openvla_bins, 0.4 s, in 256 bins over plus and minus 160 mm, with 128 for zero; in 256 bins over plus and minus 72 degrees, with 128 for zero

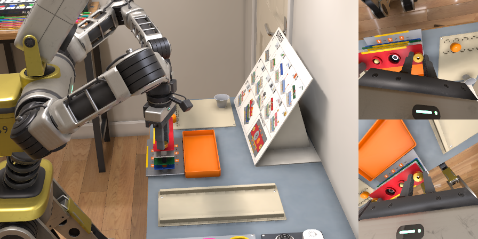R -45 63 1621, 5 88 47, -33 46 -82, 25. L -50 -17 1771, 5 88 47, 33 -45 83, 25. Base. Camera 912, -5 -88 -47

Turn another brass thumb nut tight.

128 128 128 132 196 164 40 129 128 128 132 197 165 40 128 128 128
